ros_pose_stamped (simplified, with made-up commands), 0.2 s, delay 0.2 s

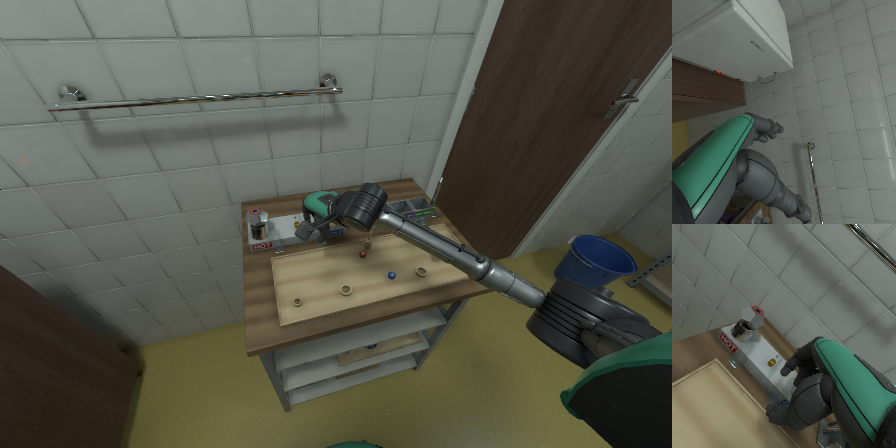R 557 -104 115, 23 8 -97, 92 30 24, 26, tips 15 17 125, 15 73 126, 6 43 74, -10 40 66, -22 39 60. L 245 471 441, 85 -50 18, -53 -74 41, 96, tips 15 12 123, 21 -106 124, 4 -106 125, -13 -107 122, -28 -104 102. Base. Head -16 38. Camera 125 -24 549, 69 -22 -69, -27 -96 3
right_pose: {position: {x: 0.5575, y: -0.1040, z: 0.1153}, orientation: {x: 0.584, y: 0.802, z: 0.100, w: 0.069}}
right_gripper: {position: 0.0261}
right_thumb: {thumb_x: 0.0150, thumb_y: 0.0168, thumb_z: 0.1246}
right_index: {index_x: 0.0151, index_y: 0.0726, index_z: 0.1256}
right_middle: {middle_x: 0.0060, middle_y: 0.0432, middle_z: 0.0741}
right_ring: {ring_x: -0.0097, ring_y: 0.0402, ring_z: 0.0656}
right_little: {little_x: -0.0217, little_y: 0.0386, little_z: 0.0599}
left_pose: {position: {x: 0.2455, y: 0.4708, z: 0.4406}, orientation: {x: 0.641, y: -0.035, z: 0.679, w: 0.355}}
left_gripper: {position: 0.0960}
left_thumb: {thumb_x: 0.0151, thumb_y: 0.0120, thumb_z: 0.1231}
left_index: {index_x: 0.0211, index_y: -0.1056, index_z: 0.1242}
left_middle: {middle_x: 0.0040, middle_y: -0.1062, middle_z: 0.1253}
left_ring: {ring_x: -0.0126, ring_y: -0.1069, ring_z: 0.1215}
left_little: {little_x: -0.0281, little_y: -0.1044, little_z: 0.1022}
base: {forward: 0.0000, left: 0.0000, turn_left: 0.000}
head: {pan: -0.278, tilt: 0.667}

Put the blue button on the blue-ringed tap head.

right_pose: {position: {x: 0.5136, y: -0.1710, z: 0.0978}, orientation: {x: 0.597, y: 0.799, z: 0.062, w: 0.043}}
right_gripper: {position: 0.0000}
right_thumb: {thumb_x: 0.0159, thumb_y: 0.0318, thumb_z: 0.1220}
right_index: {index_x: 0.0167, index_y: 0.0581, index_z: 0.1220}
right_middle: {middle_x: 0.0060, middle_y: 0.0433, middle_z: 0.0731}
right_ring: {ring_x: -0.0097, ring_y: 0.0401, ring_z: 0.0646}
right_little: {little_x: -0.0207, little_y: 0.0391, little_z: 0.0584}
left_pose: {position: {x: 0.2457, y: 0.4708, z: 0.4404}, orientation: {x: 0.641, y: -0.035, z: 0.679, w: 0.355}}
base: {forward: -0.0001, left: 0.0000, turn_left: 0.000}
head: {pan: -0.276, tilt: 0.666}
